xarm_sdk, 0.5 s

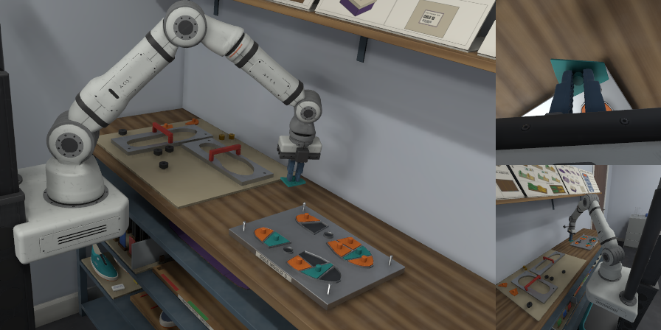R 577 -279 109, 8 16 -98, 87 -49 0, 11. Base. Camera -442 -1271 763, 59 69 -41, 78 -62 9
arm.set_servo_cartesian([576.6, -279.2, 108.6, -179.8, -10.3, 60.5])
arm.set_gripper_position(88)
base.move(0.0, 0.0, 0.0)

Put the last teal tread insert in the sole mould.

arm.set_servo_cartesian([546.2, -405.7, 83.5, -179.8, -10.1, 75.0])
arm.set_gripper_position(2)
